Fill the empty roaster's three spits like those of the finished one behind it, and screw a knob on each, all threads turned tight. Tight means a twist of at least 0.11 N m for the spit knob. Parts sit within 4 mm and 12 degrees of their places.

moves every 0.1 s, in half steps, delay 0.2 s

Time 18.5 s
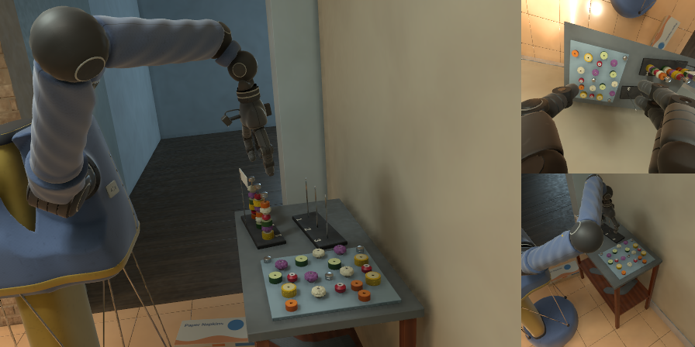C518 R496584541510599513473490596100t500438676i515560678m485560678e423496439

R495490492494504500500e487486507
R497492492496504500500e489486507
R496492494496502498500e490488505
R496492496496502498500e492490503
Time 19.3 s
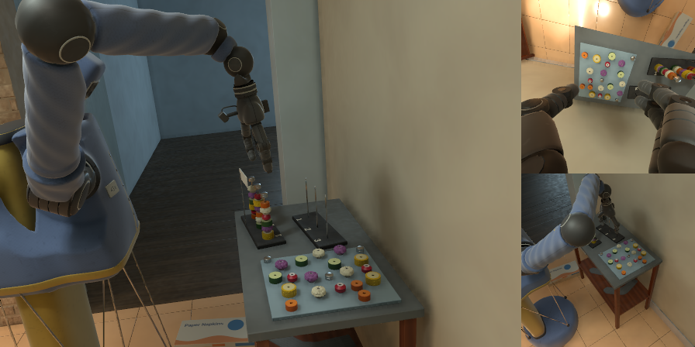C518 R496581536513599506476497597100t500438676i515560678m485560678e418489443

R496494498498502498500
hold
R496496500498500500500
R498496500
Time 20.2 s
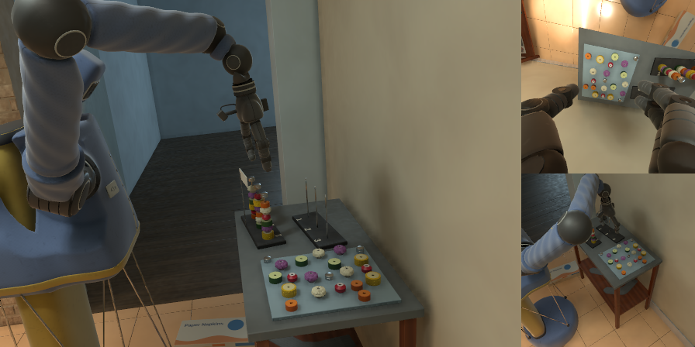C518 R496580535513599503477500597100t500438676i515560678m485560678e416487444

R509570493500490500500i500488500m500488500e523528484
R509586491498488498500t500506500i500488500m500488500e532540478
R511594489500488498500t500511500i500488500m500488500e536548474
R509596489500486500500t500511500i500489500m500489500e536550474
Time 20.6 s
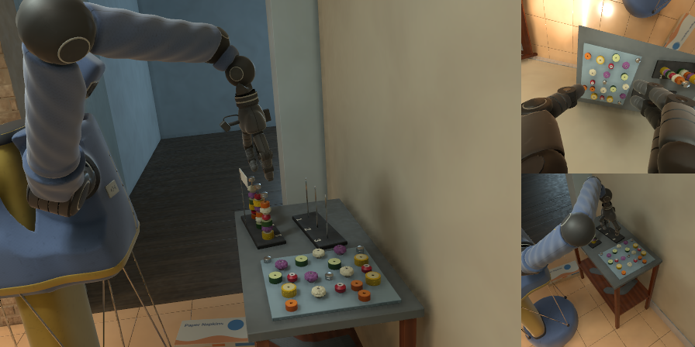C518 R497590534513599504473500596078t500449676i515550678m485550678e419490443

R509596489500486500500t500510500i500495500m500495500e536550478
R509598491500488498500t500505500i500496500m500496500e535552480
R511596491500488498500t500502500e535550480
R511596489500486498500t500505499i500494499m500494499e537552483
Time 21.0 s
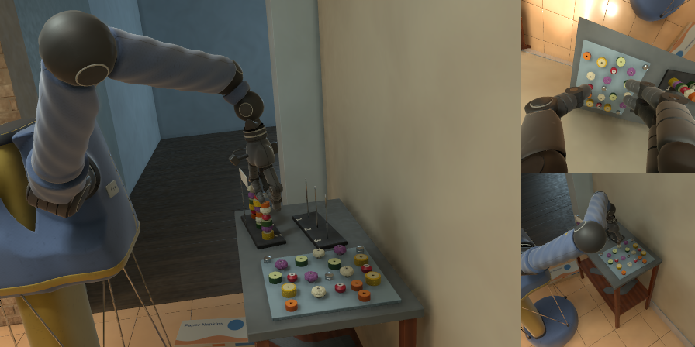C518 R500612531512599505463500593055t500461676i515538678m485538678e427500439

R511594489500486498500t500501500i500499500m500499500e535552484
R509596487500486500500e535554486
R509596489500486500500e537554489
R511592489500488498500t500499500
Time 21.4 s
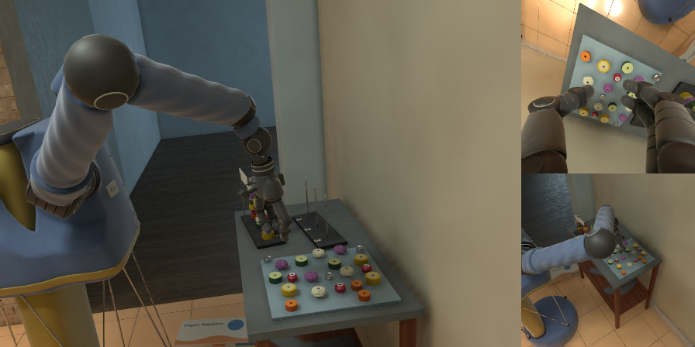C518 R503634528512599506454500589047t500465676i515534678m485534678e436510437

R509578493500490498500e532576474
R504564494500492498500e526590466
R502546496e518572471
R498526500e511546483
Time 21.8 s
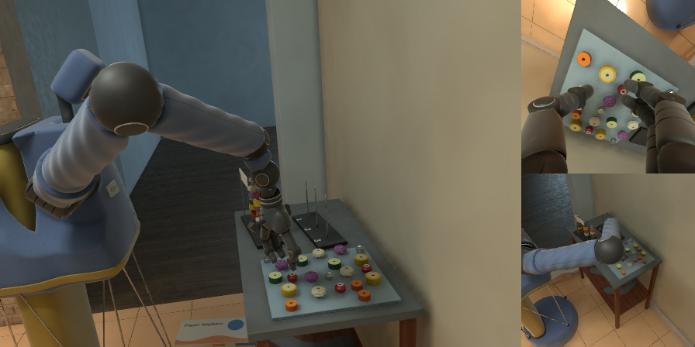C518 R505655525511599507446500584049t500464676i515535678m485535678e444523435

R496510504500500500500
hold
hold
hold
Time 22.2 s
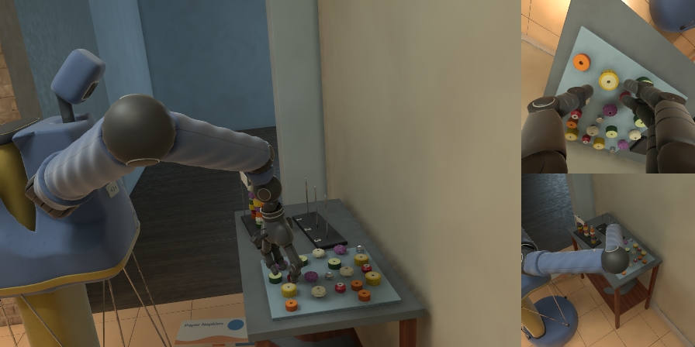C518 R506663525511599508445500583049t500463676i515535678m485535678e448533431

hold
hold
R502516502e507534488
R504536500e515562483
R502548500e515570481
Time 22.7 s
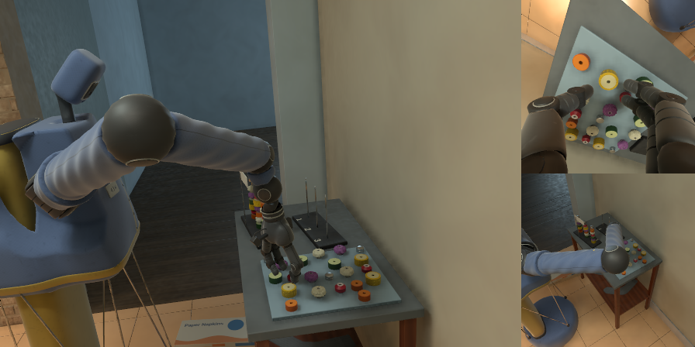C518 R506663525511599508445500583049t500463676i515535678m485535678e448533431

R500544500500498498500t500504500i500496500m500496500e511566483
R498534502t500511500i500488500m500488500e507556484
R498522502t500511500i500488500m500488500e505540490
R498510502t500511500i500488500m500488500e501522492
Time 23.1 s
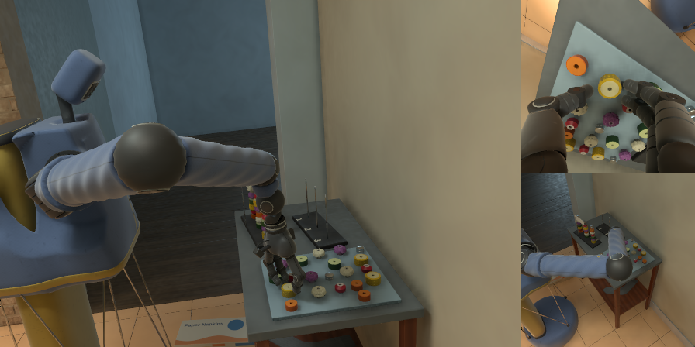C518 R507673525511599508444500583048t500464676i515534678m485534678e451546428

Rt500501499i500499499m500499499
Rt500505498i500497498m500497498
Rt500509496i500495497m500494497
Ri500494498
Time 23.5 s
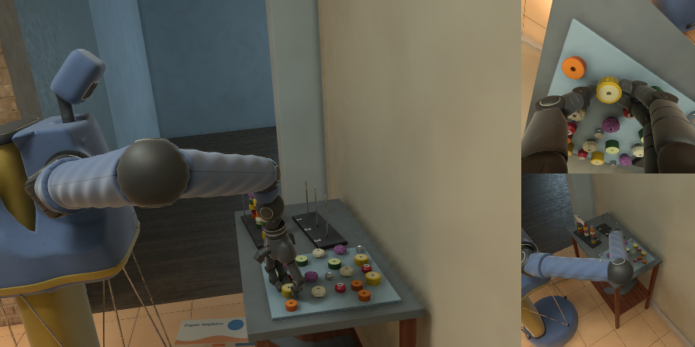C518 R507675525512599508444500583035t500470677i515527679m485527679e452551427

hold
Rt500508498
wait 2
R498474504
R497450510
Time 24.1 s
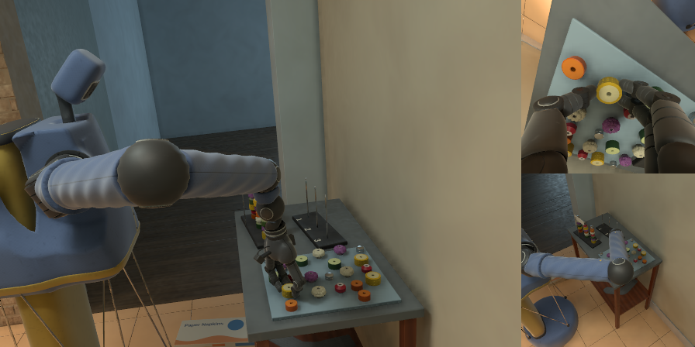C518 R507676525512599508444500583034t500471676i515527678m485527678e452551427

R504434534500504500500
R512430563500506500500e529456548
R518444585498506500500e546456565
R519456598498506500500e555466578
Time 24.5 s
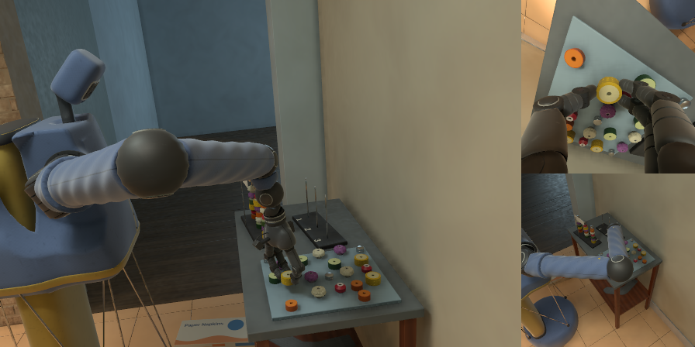C518 R507665529512599508445500584034t500471676i515527678m485527678e452547429

R517464601500508500500e553472578
R519464600500508500500e550474582
R517464597500508500500e547476581
R517462601502508498500e540476583
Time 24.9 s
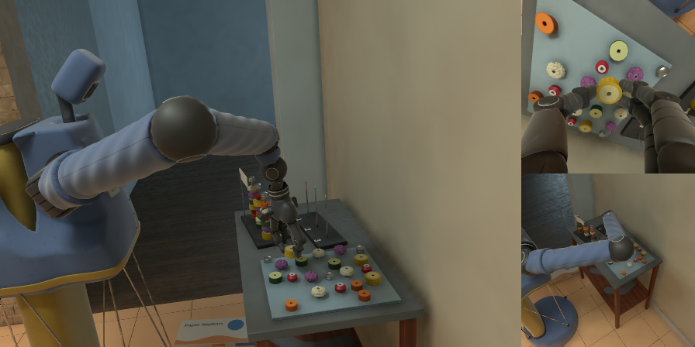C518 R512656551512599507450500587034t500471676i515527678m485527678e463537446

R519462602500508498500e538478585
R519464602500508500500e536482587
R519464602500506500500e532482586
R517464599502506498500e528484586
